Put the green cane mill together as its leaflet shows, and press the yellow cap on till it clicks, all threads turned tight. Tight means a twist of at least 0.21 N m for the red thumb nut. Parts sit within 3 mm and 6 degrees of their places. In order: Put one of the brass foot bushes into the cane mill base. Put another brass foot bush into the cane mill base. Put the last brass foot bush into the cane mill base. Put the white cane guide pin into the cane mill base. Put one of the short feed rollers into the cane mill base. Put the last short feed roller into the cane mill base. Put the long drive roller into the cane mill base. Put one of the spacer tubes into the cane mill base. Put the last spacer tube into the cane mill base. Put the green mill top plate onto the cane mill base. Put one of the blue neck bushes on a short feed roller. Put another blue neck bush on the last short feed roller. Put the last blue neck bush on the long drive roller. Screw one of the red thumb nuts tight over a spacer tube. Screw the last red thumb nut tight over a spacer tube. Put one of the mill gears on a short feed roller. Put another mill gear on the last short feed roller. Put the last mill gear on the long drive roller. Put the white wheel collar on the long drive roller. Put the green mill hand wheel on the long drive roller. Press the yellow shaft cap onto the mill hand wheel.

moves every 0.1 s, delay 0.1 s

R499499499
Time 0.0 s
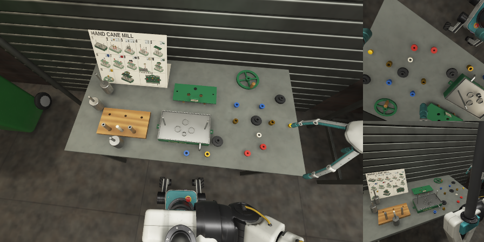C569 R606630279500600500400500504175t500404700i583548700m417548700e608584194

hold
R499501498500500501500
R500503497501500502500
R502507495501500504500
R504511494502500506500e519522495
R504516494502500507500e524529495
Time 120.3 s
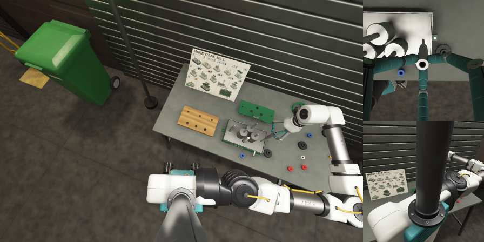C569 R635726322501600501562500422013t500485699i511506699m490505699e639658232

R499524498
R499530499
R499533499
R499535499e500502501
R498534499e500504501
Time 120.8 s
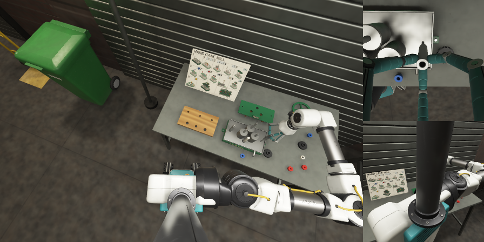C569 R635738322501600500562500422013t500485699i511506699m490505699e639658232

R498530499
R499525499
R499519499
R499513499
R498507499
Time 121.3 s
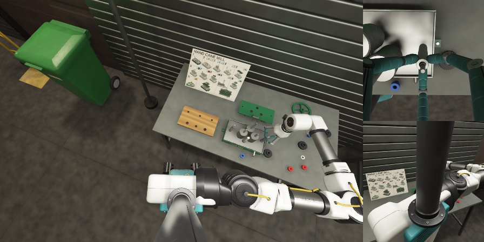C569 R635750321501600501562500422013t500485699i511506699m490505699e639658234

Ri482485491
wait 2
Rt500508498i491492496m510493496
Rt500501500i499500500m500500501
Rt500499500i501501500m499500500
Rt500498500i501501500m499501500
Rt500498500i502500500m499501499
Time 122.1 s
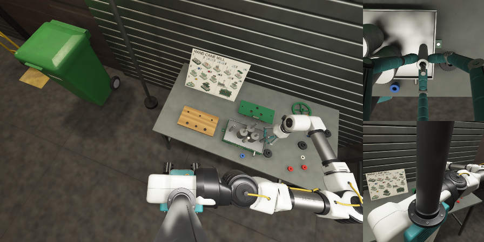C569 R635751321501600501562500422017t500483700i513507699m488506700e639658234

Rt500497500i502501500m498501500
Rt500495500i505503500m493504500
Rt500497500
Rt500498500
Ri502501500m498502500
R499493499500501500500t500496500i505503500m496503500
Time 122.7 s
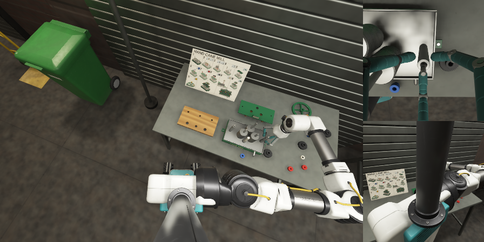C569 R635751321501600501562500422029t500478700i518510699m481510700e639658234

R499484499500502500500t500490500i509505500m491506500
R499470501500506500500t500485500i513507500m487508500
R499457504500510500500t500483500i515508500m485509500
R499446511500515500500t500483500i515509500m485509500
R499441520500518500500t500483500i515509500m485509500
